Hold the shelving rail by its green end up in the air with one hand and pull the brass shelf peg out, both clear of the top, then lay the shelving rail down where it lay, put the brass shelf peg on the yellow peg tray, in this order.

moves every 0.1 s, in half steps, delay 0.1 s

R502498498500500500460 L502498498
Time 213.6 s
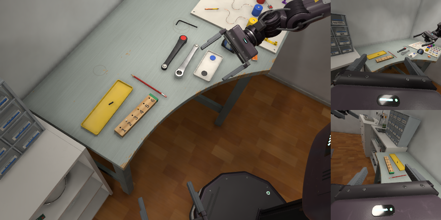C562 R549666382420536452441468574110e669597406 L511660282470514594595498531110e558596170

R496504499500500498460
R486514498503498494460
R466530495504498488463
R446548494505496481500
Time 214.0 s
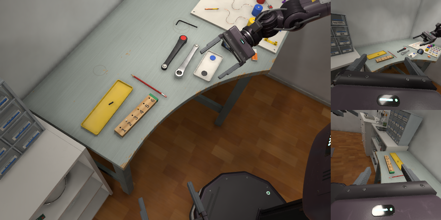C562 R545670381422540452439470573074e666602408 L511659282470514594595498531110e558596170

R432562494508496473500
R426568495508496471500
R424570492509494469500
R425570490509494469500
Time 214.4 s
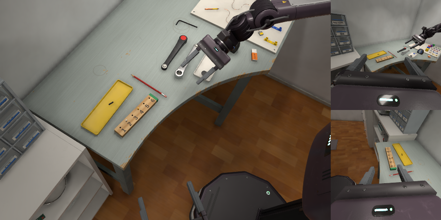C562 R528685381435558451431480569066e648627412 L510660283470514594595498531110e558595170

R425570488511494469500
R427572489511494469500
R427568491509494469500 L502500498
R431564491508494471500
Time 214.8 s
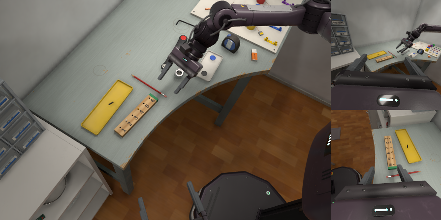C562 R509702378455576453423494564066e618638407 L510660282470514594595498531110e558595170

R446548494508496477500
R464532497506498485500
R482518499505500493500
hold
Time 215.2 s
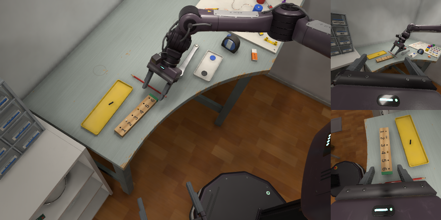C562 R502709377464582455422500562066e599637400 L510660282470514594595498531110e558595170

hold
hold
hold
hold
hold
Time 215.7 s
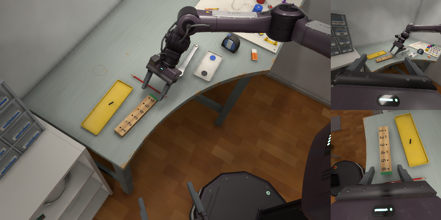C562 R502709378464582455422500563066e599637400 L510660282470514594595498531110e558595170

hold
R504498499
hold
hold
R502498500500500500492
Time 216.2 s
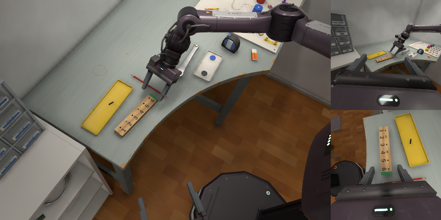C562 R502709378464582455422500563066e600637400 L510660282470514594595498531110e558595170

R502502498
R503510496
R501522496
R497530493
R495534491
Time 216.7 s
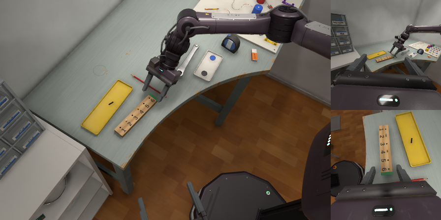C562 R502713377464582455422500563058e598639398 L510660282470514594595498531110e558595170

R497532493
R499526494500500498500
R501516496500502498460 L501500504498500500460
R500506498500502500460 L497504520496500499460
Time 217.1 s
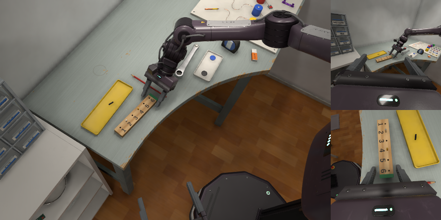C562 R500719375465582455422501563051e596641396 L510660282470515594595498531110e558596170

R502502500500500502460 L492508537492500499460
R504500501500500500490 L485514558484498498460
R504500501500500500490 L480518576480498497460
R502500500500500500490 L477520583478498497460
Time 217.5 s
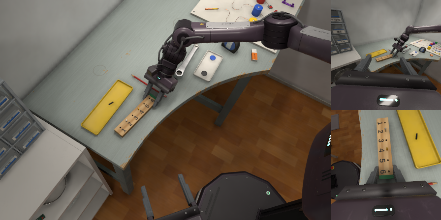C562 R500720375464582456422500563039e596641396 L507663293469523592595499532070e555609170

L477522583476498496460
L477522583477498494467
L477522583477498494500
L477522583476498496500
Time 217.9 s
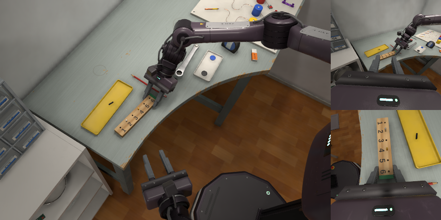C562 R500720375465582456422500563039e596641396 L502668311469539587594501533022e545635181

L477522583476498496500
R502496500 L479520584476498496500
R502488500 L479522584478500497500
R504472501 L479522584479500495500
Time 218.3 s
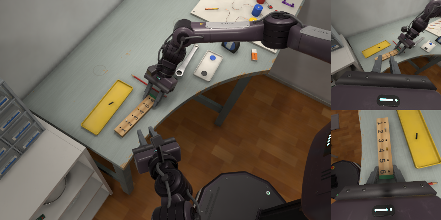C562 R500719375465582456422501563039e596641396 L495674333470555578594505533022e532647205

R502456498500500502500 L479520582477498494500
R498444500501502504500 L480518580476498496500
R494436501507504509500 L478520580478498497500
R485432504512508514500 L478520580478498497500
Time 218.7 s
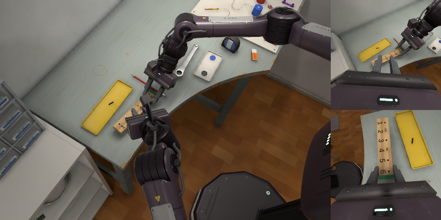C562 R499710376462582457423498564039e600638400 L491678349471568568594507533022e524647232

R481434507515512519500 L478518576480498497500
R479444507515510519500 L483512560484498498500
R485456504512508514500 L487510543488498498500
R490472500507506509500 L493504521492498499500
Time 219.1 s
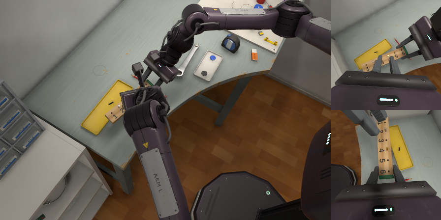C562 R495697378450581470429481568039e605635404 L486682365472577557594510533022e522640253

R496488497 L497500506
hold
hold
L502498498
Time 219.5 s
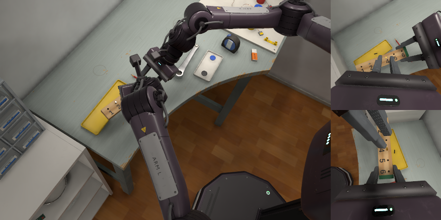C562 R494695378447580472431478569039e606635404 L485682367472579555594510533022e522639255

hold
hold
hold
R501496496 L503498494
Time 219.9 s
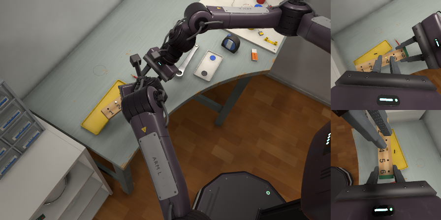C562 R494695378447580472431478569039e606635404 L485682367472579555594510533022e522639255

R501496494 L503496492
hold
hold
hold
L500502498500500500497
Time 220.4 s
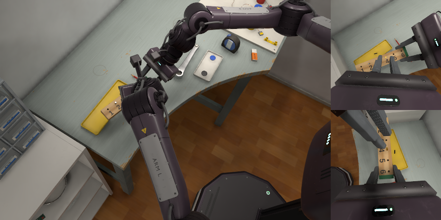C562 R494695378447580472431478569039e606635404 L486682367472579555594510533022e522640255

L500506500
L497512504
L497518506
L497522508500500498500
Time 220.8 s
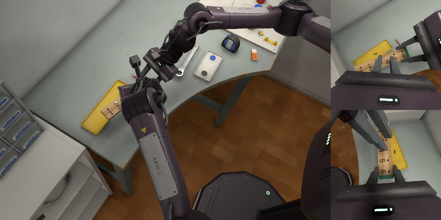C562 R494695378447580472431478569039e606635404 L485685368472579555594510533019e523640256

L497522508
L497518504
L498512502500500500500
L500506500
